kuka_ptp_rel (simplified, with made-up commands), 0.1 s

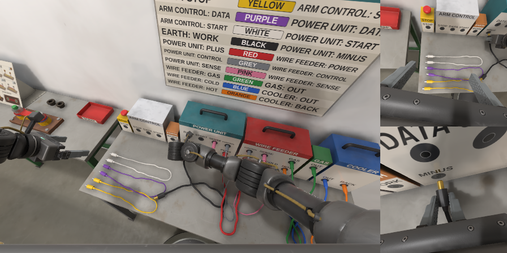R joints 40 -5 -72 56 -16 -72 102, 570 21 55, 49 -16 -86, -30 -95 0, 22. L joints 3 76 -4 127 -62 -16 92, 440 416 316, 51 -27 -82, -48 -88 0, 110. Torso joints 930. Base. Head 0 51. Camera 126 0 820, 62 0 -78, 0 -100 0

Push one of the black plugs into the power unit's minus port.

R: PTP_REL {A1 0.21, A2 -0.27, A3 0.49, A4 -0.87, A5 -0.25, A6 0.45, A7 -0.35}
R: GRIP(0.2)
